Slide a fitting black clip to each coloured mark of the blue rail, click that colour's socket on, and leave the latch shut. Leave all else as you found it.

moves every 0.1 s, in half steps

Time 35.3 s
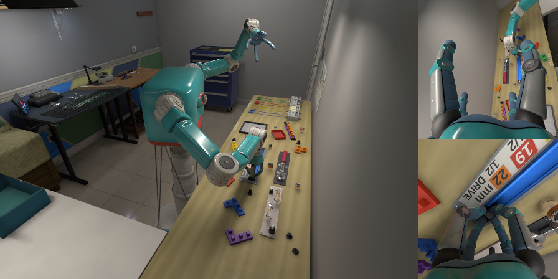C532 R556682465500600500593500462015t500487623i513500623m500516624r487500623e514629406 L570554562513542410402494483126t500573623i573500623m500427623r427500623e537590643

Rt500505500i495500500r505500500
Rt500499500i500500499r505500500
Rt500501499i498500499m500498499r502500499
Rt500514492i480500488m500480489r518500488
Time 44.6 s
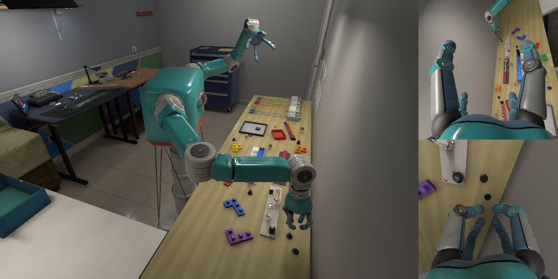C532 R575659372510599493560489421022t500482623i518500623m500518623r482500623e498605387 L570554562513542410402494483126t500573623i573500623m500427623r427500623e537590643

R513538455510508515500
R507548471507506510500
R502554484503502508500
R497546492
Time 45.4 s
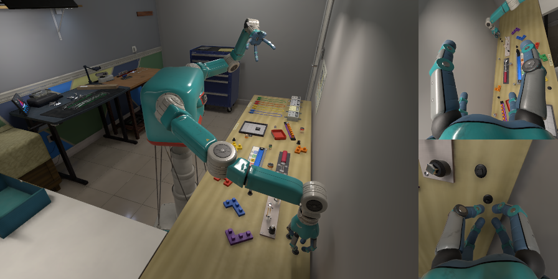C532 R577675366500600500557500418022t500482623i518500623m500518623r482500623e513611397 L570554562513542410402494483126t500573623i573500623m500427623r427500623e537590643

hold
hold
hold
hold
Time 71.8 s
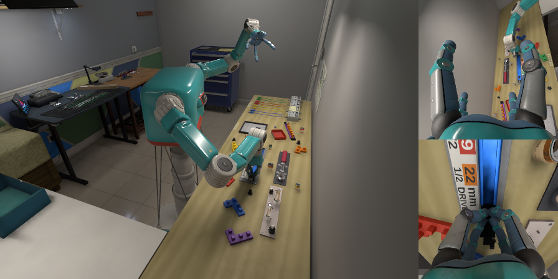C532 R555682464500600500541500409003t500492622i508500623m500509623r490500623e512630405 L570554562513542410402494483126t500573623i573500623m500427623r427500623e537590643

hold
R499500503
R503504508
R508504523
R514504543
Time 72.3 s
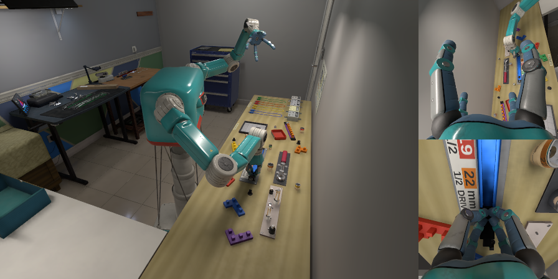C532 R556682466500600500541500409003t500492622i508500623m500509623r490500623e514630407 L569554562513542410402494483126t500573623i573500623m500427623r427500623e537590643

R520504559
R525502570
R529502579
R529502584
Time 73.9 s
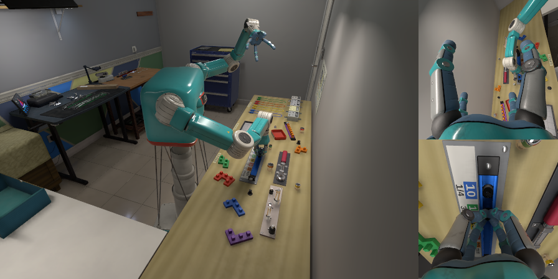C532 R572682508499600499541499409004t500494622i505500622m500511624r488500624e534629448 L570554562513542410402494483126t500573623i573500623m500427623r427500623e537590643

hold
R499498503t500510494i485500490m500482490r518500490
R499496503t500499500i499500500m500499500r501500500
R498494501t500499500i501500500m500502500r498500500
Rt500498500i502500500m500503500r497500500
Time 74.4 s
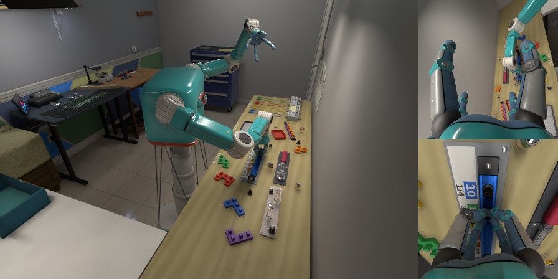C532 R572682508500600500541500409008t500492622i507500623m500513625r486500625e533629447 L570554562513542410402494483126t500573623i573500623m500427623r427500623e537590643

Rt500497499i503500499m500504499r496500499
R498496501t500493500i509500500m500506499r494500499
Rt500493500i510500500m500505499r496500499
Rt500494501i508500501m500503500r499500500
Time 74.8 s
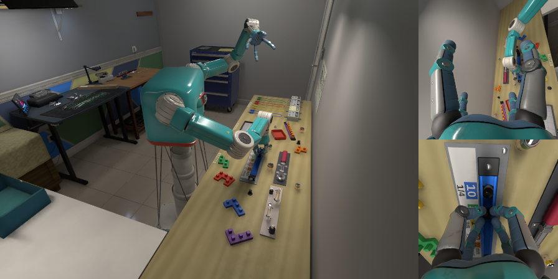C532 R572682508500600500541500409019t500485622i514500622m500518623r481500623e533629447 L570554562513542410402494483126t500573623i573500623m500427623r427500623e537590643

hold
R498494501t500498501i502500501r501500500 L499502498t500492500i491500500m500509500r509500500
R499486503502500499500m500499500 L501508497503500501500t500488500i488500500m500512500r512500500
R501464504 L503524491508498502500t500489500i489500500m500511500r511500500
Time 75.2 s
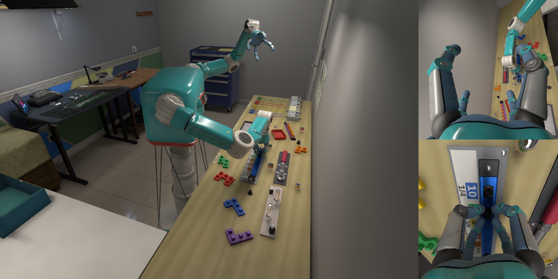C532 R572680508500600501541501409022t500483623i517500623m500518623r482500623e534629447 L570556562513543411402494483113t500563623i563500624m500437624r437500624e537590643

R500434500502500499500 L508548483515498504500t500491499i490500499m500510499r510500499
R498412497504502495500 L511572476522498507500t500494500i489500500m500511500r511500500
R495400489506504487500e508468468 L512586475524496508500t500495500i489500500m500511500r511500500
R491400472508504480500e499476448 L509592474526496507500t500495500i488500500m500512500r512500500
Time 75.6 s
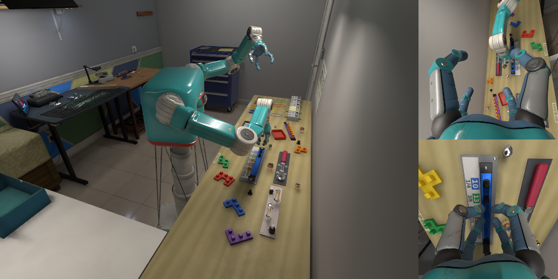C532 R572660507507600504540501408021t500482623i517500623m500517623r482500623e536622443 L573573557512558419402492480093t500556623i551500623m500449623r449500623e538593642

R487410448511506476500e490468420 L506594477526498507500t500494500i488500500m500512500r512500500
R483430425511510473500e477466397 L502596477526500507500t500492500i488500500m500512500r512500500
R481454407508510473500e461480391 L498596479528500506500t500491500i488500500m500512500r512500500
R478476399506510472500e444496391 L493596483528500506500t500491500i488500500m500512500r512500500
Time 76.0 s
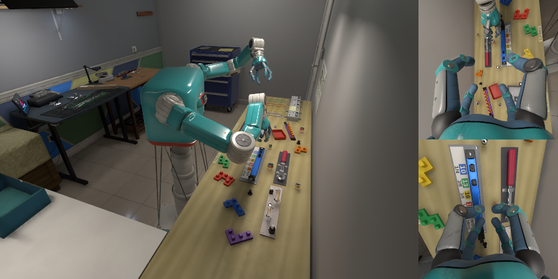C532 R569647489528595510534500406021t500482623i517500623m500517623r482500623e531616422 L574596553509574433403492478070t500546623i537500623m500463623r463500623e539597640

R476490396503510472500 L489596488528502506500t500492500i488500500m500512500r512500500
R476498396501510476500 L483594489527502504500t500488500i488500500m500512500r512500500
R477498397497510481500 L482594491527502504500t500488500i487500500m500513500r513500500
R479498396493510486500 L478594493527504504500t500488500i488500500m500512500r512500500
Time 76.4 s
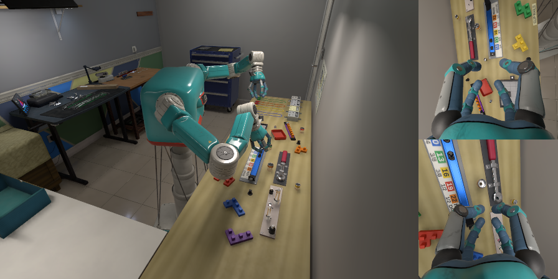C532 R565647466546589506526493404021t500482623i517500623m500517623r482500623e514615400 L570618551505586449403493478043t500533623i523500624m500477624r477500624e540602638

R482498397491512494500e426482436 L473594496528506503500t500487500i494500500m500506500r506500500
R481498395488512501500e428484447 L468594499527506501500t500487500i496500500m500504500r504500500
R481498395487512502500 L465592502527508501500t500496498i493500497m500507497r507500497
R481498400487512502500 L461588502527510501500t500488494i478500489m500522489r522500489
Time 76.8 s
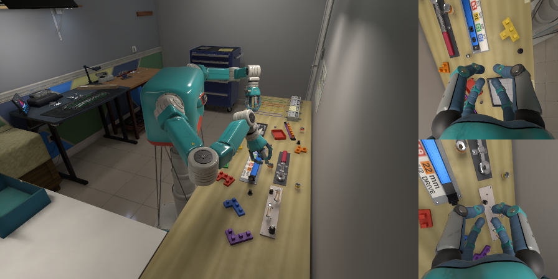C532 R561647443547588494517485403021t500482623i517500623m500517623r482500623e498610388 L563639551501595468402496483023t500521622i515500622m500484622r485500622e541607635

R481498400485512503500 L456588506527510501500t500496499i495500498m500505498r505500498
R483498406485510503500 L451586506524510501500t500488496i488500493m500512493r512500493
R486498418489506502500 L448584508523512499500t500485492i483500487m500518487r517500487
R488498436496504501500 L445580511523514499500t500504502i506500503m500495503r494500503
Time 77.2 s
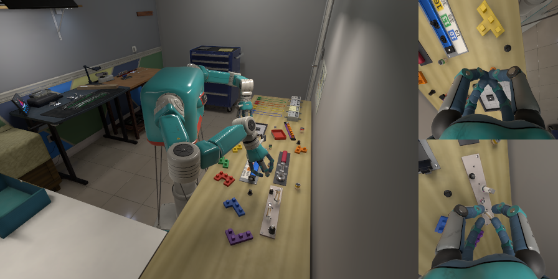C532 R558647423544588484511476403021t500482623i517500623m500517623r482500623e485601381 L552659553500599486400498491002t500509618i505500617m500493618r495500617e541614632

R491498453 L444574513523514499500t500508505i512500506m500490505r488500506
R494496473 L448564513518514498500
R496498486 L458556509513512498500
L470544506509508499500
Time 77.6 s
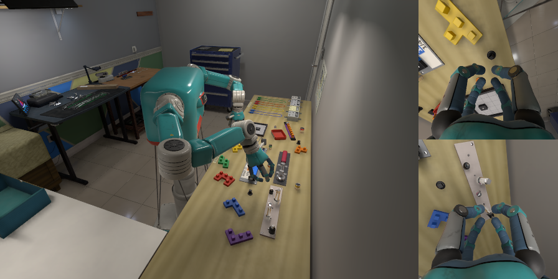C532 R557647418544588483511476403021t500482623i517500623m500517623r482500623e479597379 L542673556500600499400500500020t500517623i517500623m500484623r483500623e541620629

R499498498 L485534503
L496520501
L500510500
L500502500
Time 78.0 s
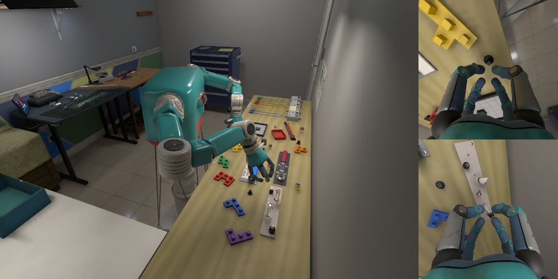C532 R557647418544588483511476403021t500482623i517500623m500517623r482500623e479596379 L541677556500600500400500501021t500517623i517500623m500483623r483500623e540623628

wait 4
L498496501
L498494501
hold
L499498498
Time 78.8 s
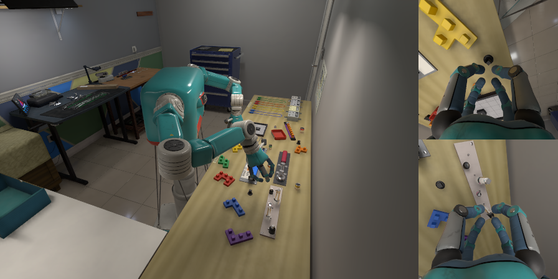C532 R557647418544588483511476403021t500482623i517500623m500517623r482500623e479597379 L541677556500600500400500501021t500517623i517500623m500483623r483500623e540623628

hold
hold
L497502499
L496508498
L491518494500498500500
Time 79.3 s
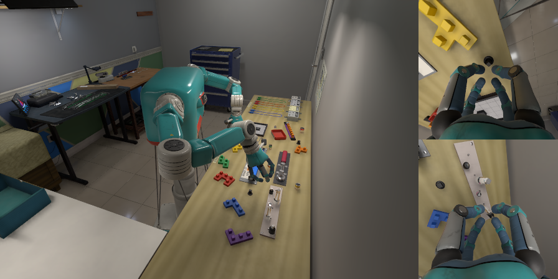C532 R557647418544588483511476403021t500482623i517500623m500517623r482500623e479597379 L541678556500600500400500501021t500517623i517500623m500483623r483500623e540624628

L490528492
L494530494
L496526498
L497516499
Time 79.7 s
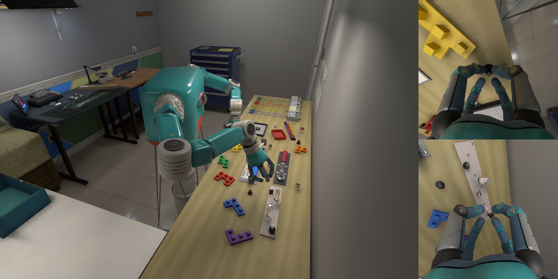C532 R557647418544588483511476403021t500482623i517500623m500517623r482500623e479597379 L539684554500600500400500500021t500517623i517500623m500483623r483500623e538628627

L500508500
hold
hold
hold
Lt500495500i495500500m500505500r505500500
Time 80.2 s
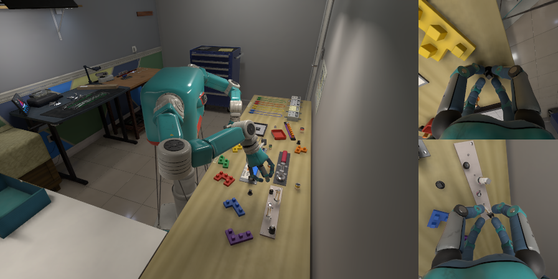C532 R557647418544588483511476403021t500482623i517500623m500517623r482500623e479597379 L539686554500600500400500500020t500517623i517500623m500483623r483500623e538628627

hold
Lt500495500i495500500m500505500r505500500
Lt500495500i494500500m500505500r506500500
Lt500495500i495500500m500505500r506500500
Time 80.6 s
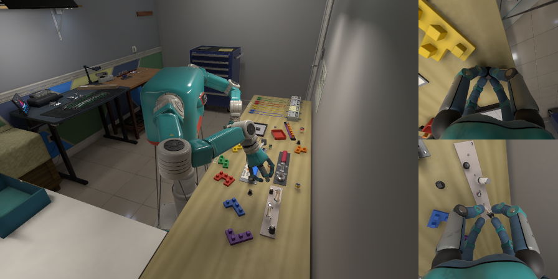C532 R557647418544588483511476403021t500482623i517500623m500517623r482500623e479597379 L539686554500600500400500500008t500511623i511500624m500489623r489500624e538628627

Lt500495500i494500500m500505500r506500500
Lt500499499i497500499m500502499r502500499
Lt500491495i486500492m500513492r514500492
Lt500483488i476500482m500524482r525500482
